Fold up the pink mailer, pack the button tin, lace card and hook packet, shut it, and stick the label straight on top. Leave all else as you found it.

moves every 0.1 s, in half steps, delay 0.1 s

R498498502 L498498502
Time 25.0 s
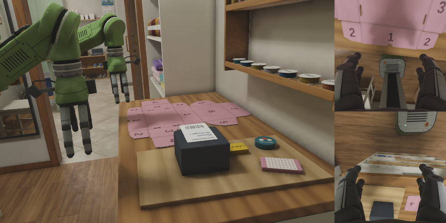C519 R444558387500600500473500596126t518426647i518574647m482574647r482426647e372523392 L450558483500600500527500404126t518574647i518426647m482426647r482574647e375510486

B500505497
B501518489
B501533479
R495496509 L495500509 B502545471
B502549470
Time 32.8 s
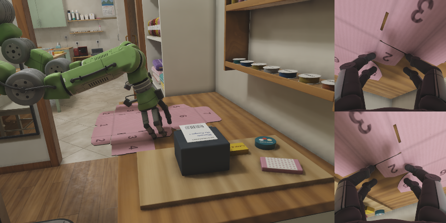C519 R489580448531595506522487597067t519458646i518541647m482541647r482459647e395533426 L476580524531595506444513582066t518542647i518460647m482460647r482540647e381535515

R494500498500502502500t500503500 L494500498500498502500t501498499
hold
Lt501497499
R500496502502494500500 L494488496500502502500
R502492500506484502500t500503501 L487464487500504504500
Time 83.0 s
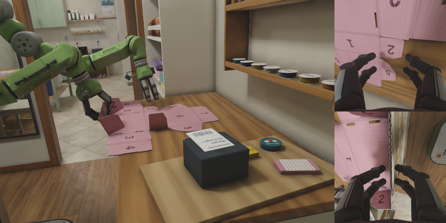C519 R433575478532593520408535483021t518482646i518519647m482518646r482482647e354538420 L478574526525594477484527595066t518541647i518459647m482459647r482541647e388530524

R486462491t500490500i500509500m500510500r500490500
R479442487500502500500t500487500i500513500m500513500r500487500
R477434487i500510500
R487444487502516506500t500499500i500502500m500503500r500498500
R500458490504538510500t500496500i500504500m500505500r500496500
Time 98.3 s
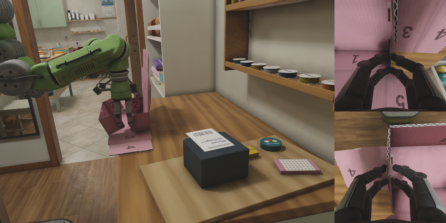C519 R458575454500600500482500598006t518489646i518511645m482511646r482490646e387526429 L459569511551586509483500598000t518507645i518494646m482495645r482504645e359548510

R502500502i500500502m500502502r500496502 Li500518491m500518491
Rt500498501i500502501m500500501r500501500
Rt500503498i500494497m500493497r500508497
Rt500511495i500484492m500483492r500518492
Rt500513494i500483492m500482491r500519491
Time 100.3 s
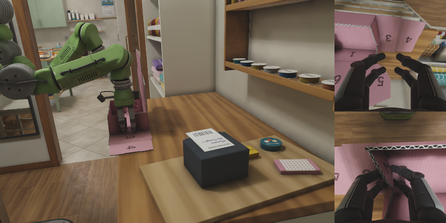C519 R459583460503600501482500598000t518493645i518507644m482508645r482494644e387529431 L443555522543590511474501597028t518523646i518479646m482479646r482521646e357546512

R486532495503500488500 L413540556508478490500
R486530497503500486500 L414560542517478473500
R486530497503500486500 L419570528522478461500
R486530497503500486500 L425572522522480455500
R486530497 L435576519520482455500
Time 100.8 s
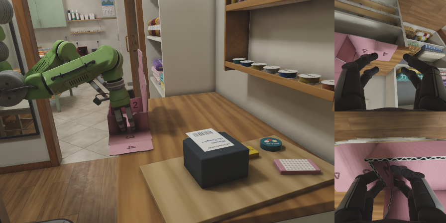C519 R459582459516599503482500598000t518494644i518507644m482507645r482493645e380534428 L421567535556578529456497590055t518536646i518465646m482465646r482535646e324554511

L443582515518484457500
L464586508513490471500
L486586501507496486500
L502584500
L506580498
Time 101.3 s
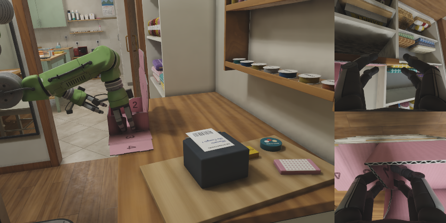C519 R459582459518598503482500598000t518494644i518507644m482507645r482493645e378535428 L412589538569558543447500585055t518536646i518465646m482465646r482535646e292547511

L504554498
hold
hold
L500500500500500500500
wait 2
L522498501
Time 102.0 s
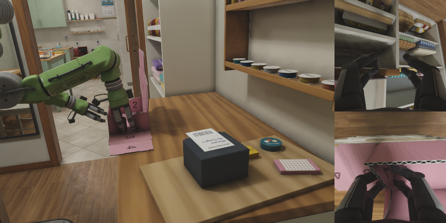C519 R459582459518598503482500598000t518494644i518507644m482507645r482493645e378535428 L412596538570557543447500585055t518536646i518465646m482465646r482535646e293548512

L540496504
L548488506
L540478506
L524462503
L508446500498502502500
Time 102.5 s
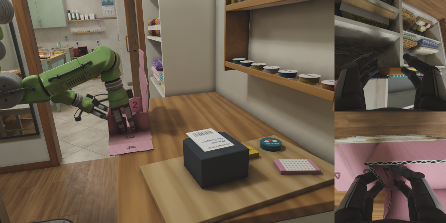C519 R459582459518598503482500598000t518494644i518507644m482507645r482493645e378535428 L421593539570557543447500585055t518536646i518465646m482465646r482535646e301551511

L504434494494506504500
L507428486488508507500
R488532497 L509428474483510511500m500499500
L512434465479512515500m500499501
L514444455475514517500m500498501
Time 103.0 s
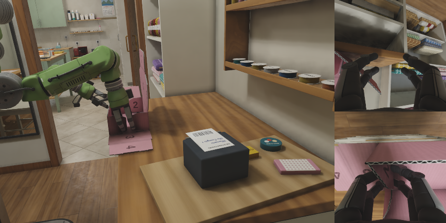C519 R459582459518598503482500598000t518494644i518507644m482507645r482493646e378535428 L423577535568565533453505588055t518536646i518465646m482465646r482535646e306552510

L517454447473518519500
L517466443475518519500
L517474443477516517500m500498500
L517482443481514515500
L512486455483512517500
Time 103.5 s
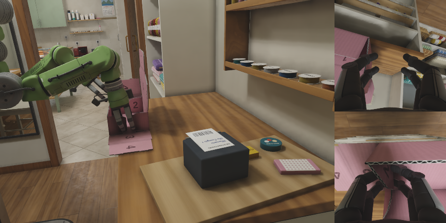C519 R459582459518598503482500598000t518494644i518507644m482507645r482493646e378535428 L426568523561578511463516592055t518536646i518465646m482465647r482535646e319554510

L497486512487510523500m500497500
L481486569489506529500
L475488601488508531500
R488532497500500500500 L479494609487510527500
L493510610481516515500
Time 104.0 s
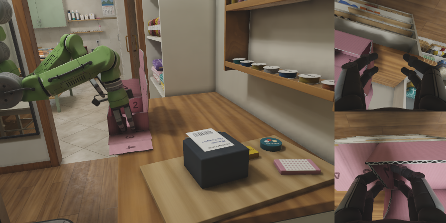C519 R459582459518598503482500598000t518494644i518507644m482507645r482493646e378535428 L423564531542591494468521592055t518536646i518465646m482463647r482535646e339551515

L507528606480520505500
L530530590482518499500m500501499
L551524567488514497500
L572514538494508498500
L579506516m500501500
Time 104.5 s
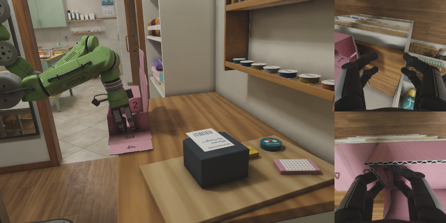C519 R459582459518598503482500598000t518494644i518507644m482507645r482493646e378535427 L428569552537590475480534592055t518536646i518465646m482463646r482535646e350548527

L556500503
hold
hold
hold
hold
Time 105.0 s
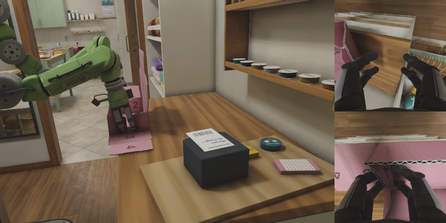C519 R459582459518598503482500598000t518494644i518507644m482507645r482493646e378535428 L438570555537589474481534592055t518536646i518465646m482464646r482535646e358545531

L502500498
Rt501516493i500475487m500475485r500527484 L505494484
Rt501521488i500468480m500467478r500535477 L510482460500502500500
Rt501522488i500467479m500467477r500535476 L515472443
L517470435
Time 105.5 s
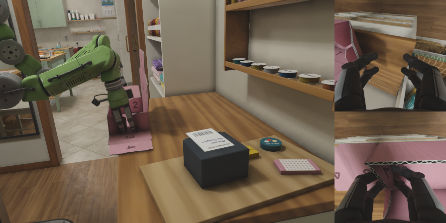C519 R459582459518598503482500598000t518494643i518507644m482506645r482493645e378535428 L440567548537589474482534592055t518536646i518465646m482464646r482535646e358545529

L515472435
L513474437
L513478439
L513480441
L511486442
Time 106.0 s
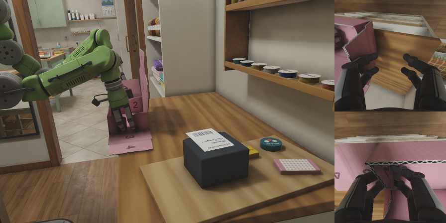C519 R459582459518598503482500598000t518494643i518507644m482506645r482493645e378535428 L444560532537589474482534592055t518536646i518465646m482464646r482535646e360544524

L511490444i500499500
L509498448
L508502454
L508506456
L508508458
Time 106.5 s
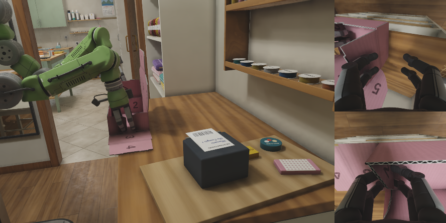C519 R459582459518598503482500598000t518494643i518507644m482506645r482493645e378535428 L446560519537589474482534592055t518536646i518465646m482464646r482535646e361545519

R490526498500500504500 L508510460
R492518498498500510500 L508514460i500497501
R494510498497500516500 L508518460i500494501
R496500498497500518500 L506522460i500490502
R496496498499500514500 L504524464502500500500i500488502
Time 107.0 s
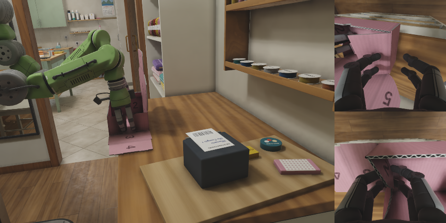C519 R459582459509600501482500598000t518494644i518507644m482506645r482493645e382532429 L449563510536589474482534592052t518536646i518468646m482464646r482535646e360546516

L501528472504500500500i500490502
L501530482508500500500t500499500
L501532488510500502500
L500532494512500503500t500497500i500503499m500503500r500498500
Rt501523486 L500532500510500500500t501500500i500500499m500500501r500500501
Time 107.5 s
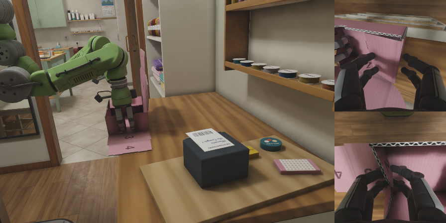C519 R458582459507600502482500598000t518494644i518506644m482506645r482493645e383531429 L449570505535591479482529594061t518535646i518459647m482464646r482535646e359548514

R498502500 L498532502510500500500t500494499i500509499m500509499r500491499
L496530502508500502500
L496528502510500502500t500494499i500510499m500509498r500491498
L498528502510500504500t500494500i500509499m500507499r500493499
L498522504510500504500i500508499m500506499r500494499
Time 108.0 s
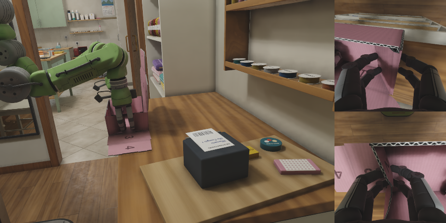C519 R458582459507600502482500598000t518494644i518506644m482506645r482493645e383531429 L449579506533594487481520596044t518528645i518468646m482474645r482525645e357549512

L498510506t500495500i500507500m500506500r500495500
L498502506t500494499i500507499m500508499r500493499
L498498506t500493499i500507499m500510499r500492499
L498496506t500492498i500509498m500512497r500491498
L498496508t500492498i500509498m500513497r500490498
